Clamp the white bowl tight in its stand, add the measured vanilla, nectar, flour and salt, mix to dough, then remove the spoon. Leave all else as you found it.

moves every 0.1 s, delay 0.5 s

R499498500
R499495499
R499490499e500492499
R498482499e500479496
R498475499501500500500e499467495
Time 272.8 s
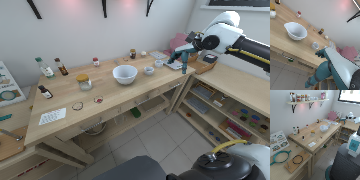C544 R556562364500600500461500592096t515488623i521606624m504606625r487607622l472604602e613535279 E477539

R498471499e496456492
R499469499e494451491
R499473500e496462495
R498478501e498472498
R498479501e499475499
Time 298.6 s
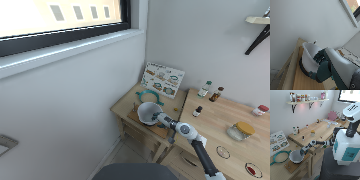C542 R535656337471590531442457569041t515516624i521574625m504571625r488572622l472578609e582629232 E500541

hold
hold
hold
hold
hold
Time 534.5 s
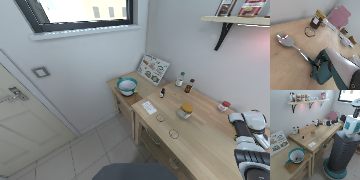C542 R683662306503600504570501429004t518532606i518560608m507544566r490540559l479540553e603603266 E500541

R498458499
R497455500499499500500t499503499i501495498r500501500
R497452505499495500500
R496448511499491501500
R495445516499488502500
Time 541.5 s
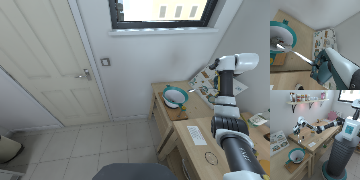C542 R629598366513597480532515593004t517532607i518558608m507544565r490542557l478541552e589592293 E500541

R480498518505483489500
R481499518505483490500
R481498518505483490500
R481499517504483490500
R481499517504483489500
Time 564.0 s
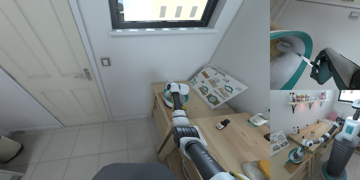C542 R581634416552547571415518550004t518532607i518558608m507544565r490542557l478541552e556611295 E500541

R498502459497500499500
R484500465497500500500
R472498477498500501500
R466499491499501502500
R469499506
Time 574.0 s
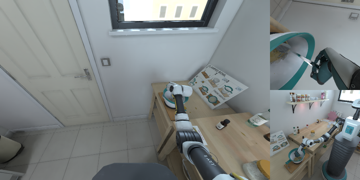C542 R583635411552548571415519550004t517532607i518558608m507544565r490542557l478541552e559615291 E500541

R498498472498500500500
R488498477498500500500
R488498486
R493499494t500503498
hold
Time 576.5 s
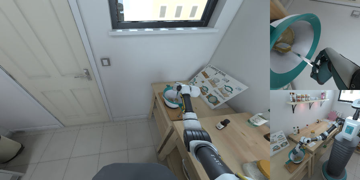C542 R596634408553547571415520549004t517532607i518559608m507544565r490542557l478541552e567614289 E500541

R512498524503500499500
R525497513
R528496501501500499500
R518497488
R505498481499500499500
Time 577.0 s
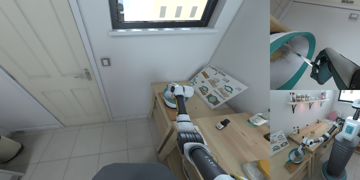C542 R584634410552548571415519549004t517532607i518559608m507544565r490542557l478541552e560616290 E500541

R492499483499500500500
R487497490
R488498496
R494498499
R498499500499500500500
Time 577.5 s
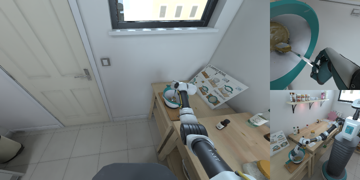C542 R593634415552546572415519550004t517532607i518559608m507544565r490542557l478541552e564609294 E500541

R499498499
hold
hold
hold
hold
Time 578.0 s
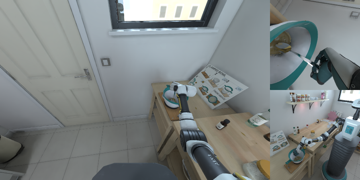C542 R590634410552547571415519549004t517532607i518559608m507544565r490542557l478541552e563614290 E500541

hold
hold
hold
hold
hold
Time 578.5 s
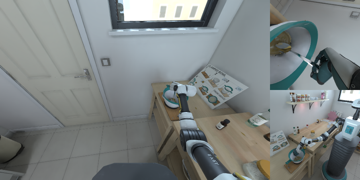C542 R590634410552547571415519549004t517532607i518559608m507544565r490542557l478541552e563614290 E500541

hold
hold
hold
hold
hold
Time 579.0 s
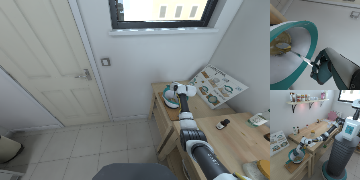C542 R590634410552547571415519549004t517532607i518559608m507544565r490542557l478541552e563614290 E500541

hold
hold
hold
R498498498
R497498493
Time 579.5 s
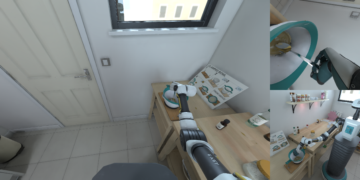C542 R590634410552547571415519549004t517532607i518559608m507544565r490542557l478541552e563614290 E500541

R495498487499500500500
R489498486
R482498491499500501500
R477499501500500501500
R478498513501500501500
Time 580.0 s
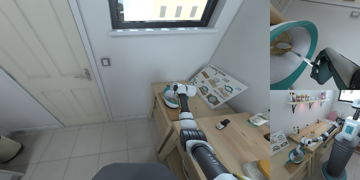C542 R590634410552547571415519549004t517532607i518559608m507544565r490542557l478541552e563614290 E500541

R486497524
R497497530502500500500
R510496528503500499500
R520496522503500499500
R527494515502500499500
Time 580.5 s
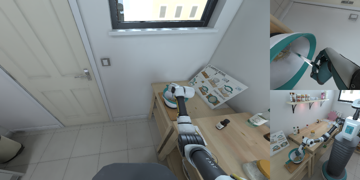C542 R584635407552549571415519549004t517532607i518559608m507544565r490542557l478541552e560618287 E500541

R527494508501500499500
R527494500501500498500
R526495493
R523497485500500499500
R518499479499500499500
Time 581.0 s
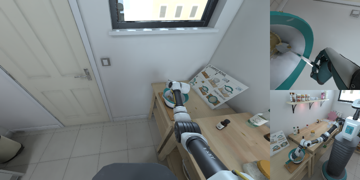C542 R585634420552546572415518550004t517532607i518559608m507544565r490542557l478541552e558607298 E500541

R510501473498500499500
R503501470498500500500
R495501469498500500500
R489500470498500500500
R482499473498500501500
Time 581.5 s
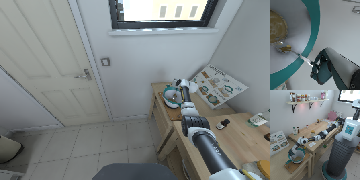C542 R598633420553544573415519550004t517532607i518559608m507544565r490542557l478541552e565602300 E500541

R477499477498500501500
R473498484498500501500
R471497490498500501500
R471496498499500501500
R472497505500500501500
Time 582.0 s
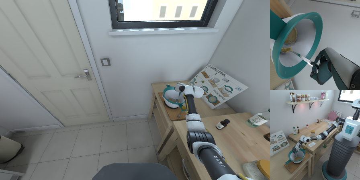C542 R599634406553546571415521549004t517532607i518559608m507544565r490542557l478541552e570614287 E500541

R475498513
R480498519501500501500
R487499524502500501500
R493499526
R501499527502500500500
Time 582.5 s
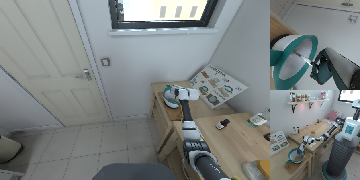C542 R587634399552549570415521549004t517532607i518559608m507544565r490542557l478541552e565621281 E500541

R508498527503500499500
R516497524503500499500
R521495520502500499500
R526494515502500499500
R527494509502500499500
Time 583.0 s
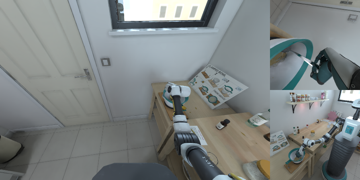C542 R579634409551549571415518549004t517532607i518559608m507544565r490542557l478541552e556617289 E500541

R528495500501500498500
R526495493
R522497485
R517499479499500499500
R510501473498500499500
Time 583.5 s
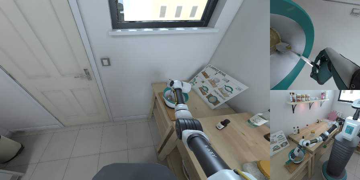C542 R587634422552546572415518550004t517532607i518559608m507544565r490542557l478541552e559604300 E500541

R504501470498500500500
R495501468498500500500
R489500470498500500500
R482499473497500501500
R477498477
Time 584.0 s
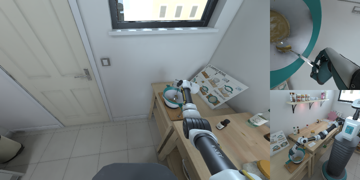C542 R600633418553544573415519550004t517532607i518559608m507544565r490542557l478541552e567604298 E500541

R473498484498500501500
R471498490
R471496498499500501500
R472497505500500501500
R480498515501500501500
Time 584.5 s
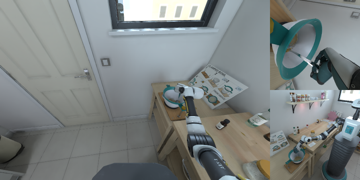C542 R598634403553547571415521549004t517532607i518559608m507544565r490542557l478541552e570616284 E500541

R488500522501500501500
R495500524502500500500
R497499522502500500500
R501498517
R503497513501500500500
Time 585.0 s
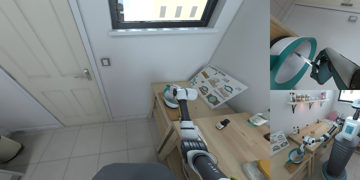C542 R584634400552550570415520549004t517532607i518559608m507544565r490542557l478541552e562621282 E500541

R503497507
R501497502501500500500
hold
R499498498
hold
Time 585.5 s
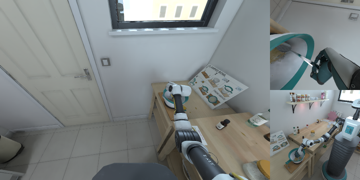C542 R582635411551548571415519549004t517532607i518559608m507544565r490542557l478541552e558615291 E500541

hold
hold
hold
hold
hold
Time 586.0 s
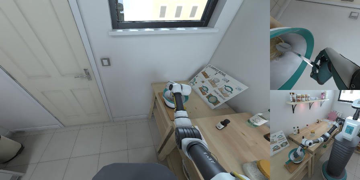C542 R583634413551548571415518549004t517532607i518559608m507544565r490542557l478541552e558613292 E500541

hold
hold
hold
hold
hold
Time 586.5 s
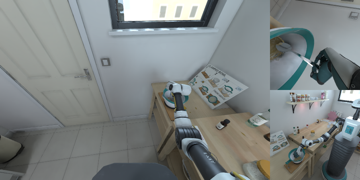C542 R583634413551548571415518549004t517532607i518559608m507544565r490542557l478541552e558613292 E500541

hold
hold
R502497510501500499500
R507496521502500499500
R513494524
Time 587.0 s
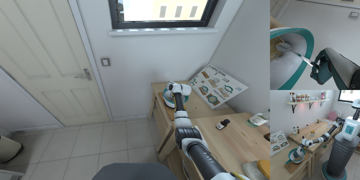C542 R583634413551548571415518549004t517532607i518559608m507544565r490542557l478541552e558613292 E500541

R519494518502500499500
R523493510
R523494503501500499500
R520495496501500499500
R517497491
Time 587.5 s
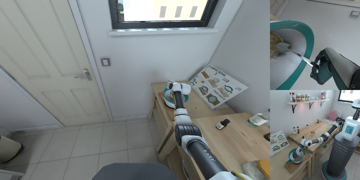C542 R584634418552546572415518550004t517532607i518559608m507544565r490542557l478541552e558609297 E500541

R515499485499500499500
R514500481
R509502476499500499500
R504502471498500499500
R495501467497500500500
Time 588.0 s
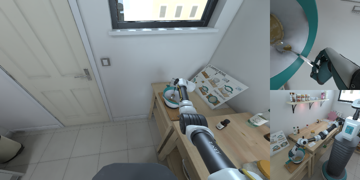C542 R595632423552544573415518550004t517532607i518559608m507544565r490542557l478541552e563599302 E500541

R488500467
R477500470498500501500
R468499476498500501500
R462498489498500502500
R462499503
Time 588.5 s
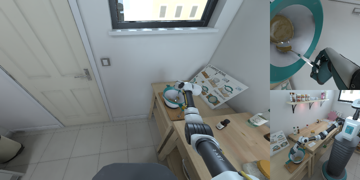C542 R601634413553545572416520550004t517532607i518559608m507544565r490542557l478541552e569608293 E500541

R467498517500500501500
R476498527501500501500
R490496535503500501500
R503497535503500500500
R518497531503500499500
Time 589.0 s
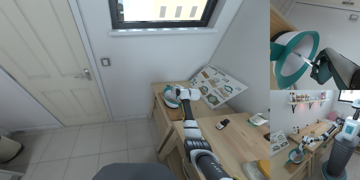C542 R589635401552549570415520549004t517532607i518559608m507544565r490542557l478541552e566620282 E500541

R528497523503500498500
R536497509
R537497495501500499500
R532497480500500499500
R522497470499500498500
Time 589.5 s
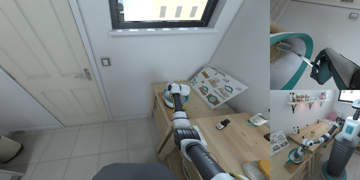C542 R581634414551548571415518549004t517532607i518559608m507544565r490542557l478541552e557613293 E500541

R506498465498500499500
R492498465497500500500
R479499470497500501500
R472499477498500501500
R466499490499500502500
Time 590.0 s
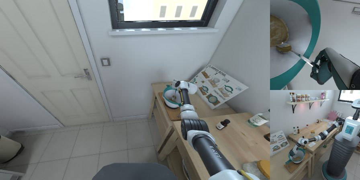C542 R597634417552545572415518550004t517532607i518559608m507544565r490542557l478541552e565605297 E500541

R465499502
R470498515
R478497524501500501500
R491497530502500501500
R503497531503500500500
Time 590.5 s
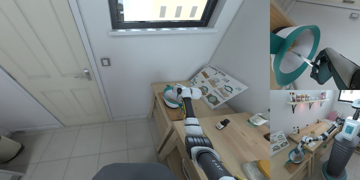C542 R593634402552548571415520549004t517532607i518559608m507544565r490542557l478541552e567618283 E500541

R516497527503500499500
R525497520502500499500
R532497508501500498500
R532497496501500498500
R527498482500500498500
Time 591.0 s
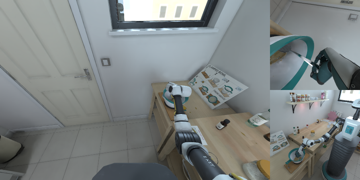C542 R581635410551549571415518549004t517532607i518559608m507544565r490542557l478541552e558616290 E500541

R519498473499500499500
R504498469498500500500
R490498471498500501500
R476498477498500501500
R470498485498500501500
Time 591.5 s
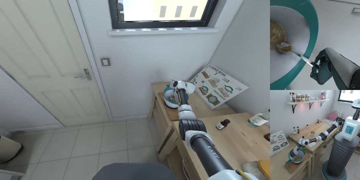C542 R594634419552545572415519550004t517532607i518559608m507544565r490542557l478541552e563605298 E500541

R467498499499500501500
R471499512500500501500
R483498524502500501500t501503498i501495497
R496498528502500500500
R512496524502500499500
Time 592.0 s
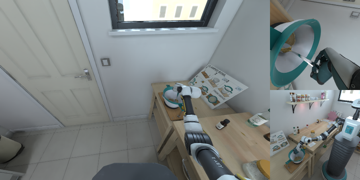C542 R594634406552547571415520549004t517532607i518559608m507544565r490542557l478541552e567616286 E500541

R524496514502500499500
R530497499501500499500
R527498485500500499500
R518498472499500499500
R506498465498500499500
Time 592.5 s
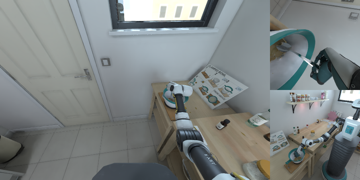C542 R584635413552548571415518549004t518532607i518559608m507544565r490542557l478541552e559614292 E500541

R491498467497500500500
R477498475
R467499488498500501500
R465499501499500502500
R469498516
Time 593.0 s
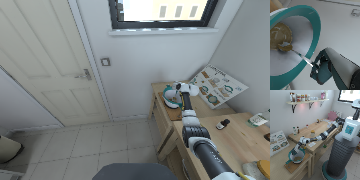C542 R596634411552546572415519550004t518532607i518559608m507544565r490542557l478541552e566612291 E500541

R477498525502500501500
R490497532503500500500
R503497533503500500500
R517496529503500499500
R527497521
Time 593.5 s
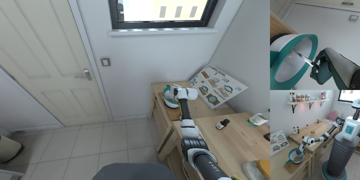C542 R586635402552549570415520549004t518532607i518559608m507544565r490542557l478541552e563620283 E500541

R533497508502500498500
R535497496501500498500
R529498482
R520497473499500499500
R504499467498500500500
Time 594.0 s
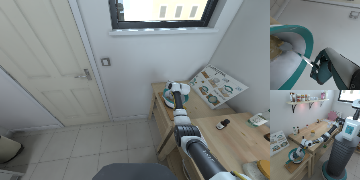C542 R583634417552547572415518550004t518532607i518559608m507544565r490542557l478541552e558610296 E500541

R490498468497500500500
R476499475497500501500
R469498486
R472499501500500501500
R483498514
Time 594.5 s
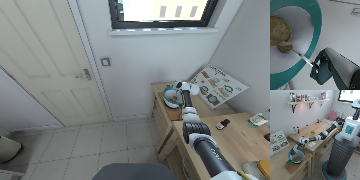C542 R598634414553545572415519550004t518532607i518559608m507544565r490542557l478541552e567608294 E500541

R499497519501500500500
R510497516501500500500
R511498508
R504497502501500500500
R499497498
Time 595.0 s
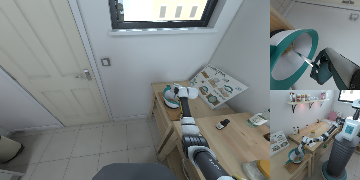C542 R589635405552548571415520549004t518532607i518559608m507544565r490542557l478541552e564618286 E500541

hold
hold
hold
hold
R499498500
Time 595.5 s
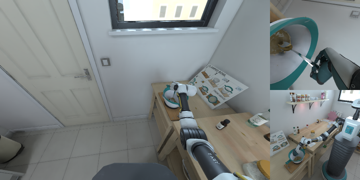C542 R591634411552547571415519549004t518532607i518559608m507544565r490542557l478541552e563613291 E500541

hold
Rt499503498
hold
hold
hold
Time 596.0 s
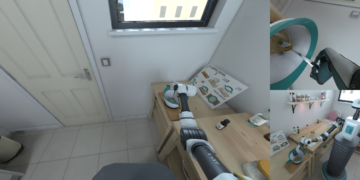C542 R591634411552547571415519549004t518532607i518559608m507544565r490542557l478541552e563613291 E500541

hold
hold
hold
hold
R499488499
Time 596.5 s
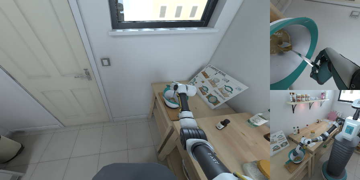C542 R591634412552547571415519549004t518532607i518559608m507544565r490542557l478541552e563613291 E500541

R498477498
R498464498
R498456498
R498451498
R497450498
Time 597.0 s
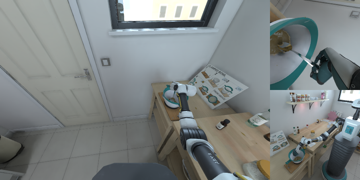C542 R591634412552547571415519549004t518532607i518559608m507544565r490542557l478541552e563613291 E500541

R496452497499499499500
R494453496498497498500
R489464493496491496500
R483479491494486495500
R481491490492484493500
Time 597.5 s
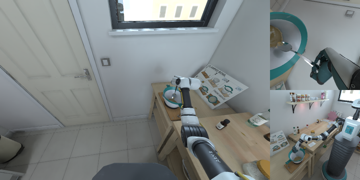C542 R590617411552547572415519549004t518532607i518559608m507544565r490542557l478541552e564610294 E500541

R481497491492484493500
R481500491492484493500
R481500491492484493500
R483499492493486494500
R486500493494488495500
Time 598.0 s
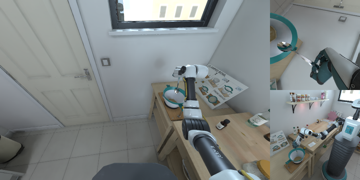C542 R586599409546548574411526539004t518532607i518559608m507544565r490542557l478541552e565603299 E500541

R490499495496492497500
R494498496497495498500
hold
R498498498
R498499499500500500500
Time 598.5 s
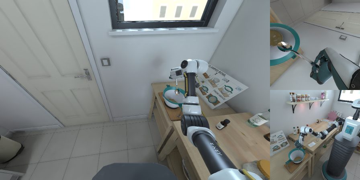C542 R577599405532553578409540509004t518532607i518559608m507544565r490542557l478541552e564600302 E500541

hold
hold
hold
hold
hold
